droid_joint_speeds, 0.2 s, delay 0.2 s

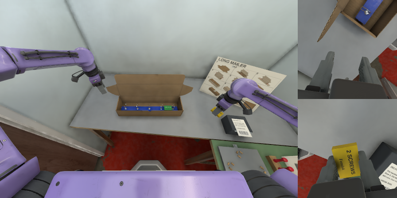R joints 133 85 42 112 -59 -101 24, 430 -418 160, 0 -1 -100, 54 -84 1, 38. L joints 140 31 21 90 -18 -72 -28, 550 286 229, 0 -7 -100, -91 -41 2, 45. Torso joints 778. Base. Head 0 53. Camera 124 1 686, 60 0 -80, 0 -100 0

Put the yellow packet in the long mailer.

[-0.27, -0.87, 0.18, 0.00, 0.10, 0.50, -0.14, 0.70, -0.27, -0.05, 0.17, -0.36, 0.04, -0.17, -0.52, 0.52, 0.000, 0.000, 0.000, 0.00, 0.00, 0.00]
